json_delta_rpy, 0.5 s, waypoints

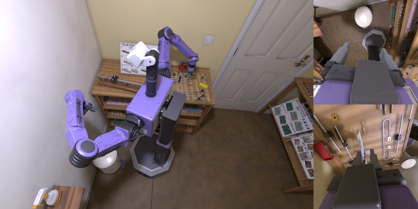R -73 -593 142, 0 0 -100, -33 95 0, 26. L 380 250 323, 0 0 -100, 0 -100 0, 94. Base. Camera -184 538 1233, 19 -52 -83, -91 -41 6

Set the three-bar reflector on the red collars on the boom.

{"right": {"position": {"x": 69.1, "y": 4.1, "z": -5.5}, "rotation": {"roll": 0.4, "pitch": 0.0, "yaw": -0.5}}, "left": {"position": {"x": 0.1, "y": 0.1, "z": -0.1}}}
